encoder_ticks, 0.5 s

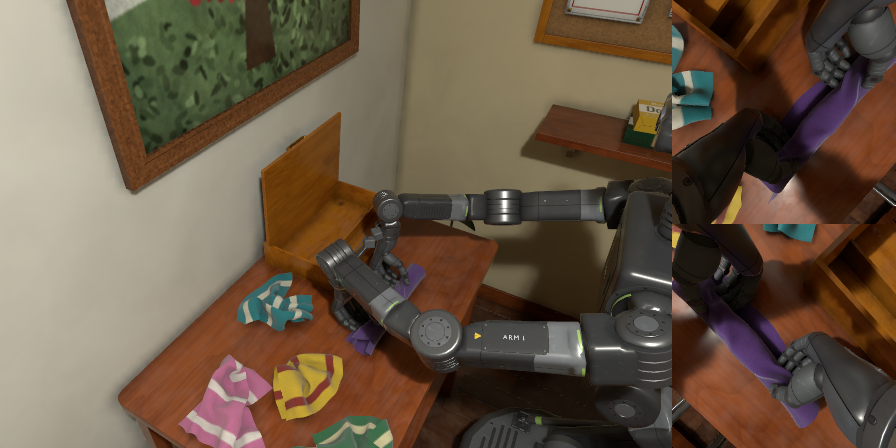R joints 71 2 -55 46 65 -97 28, 528 -12 35, -72 6 -69, 68 23 -69, 30, tips 17 24 124, 21 71 126, 4 66 125, -12 64 122, -28 66 110. L joints 76 15 -67 45 78 -96 9, 542 139 35, -72 7 -69, -63 35 69, 27, tips 17 -23 125, 21 -67 126, 4 -62 125, -12 -59 122, -28 -61 109. Torso joints 262. Camera 237 894 982, 37 -69 -62, -88 -47 0
2859,2074,1418,2566,2787,945,2368,30,17,24,124,21,71,126,4,66,125,-12,64,122,-28,66,110,2912,2221,1291,2558,2931,954,2148,27,17,-23,125,21,-67,126,4,-62,125,-12,-59,122,-28,-61,109,262

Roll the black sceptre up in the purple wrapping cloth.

2858,2078,1417,2582,2783,945,2375,58,15,11,125,21,83,126,4,84,126,-12,83,122,-28,84,110,2911,2229,1294,2575,2930,955,2155,57,15,-11,124,21,-83,126,4,-84,125,-12,-83,121,-27,-85,109,261
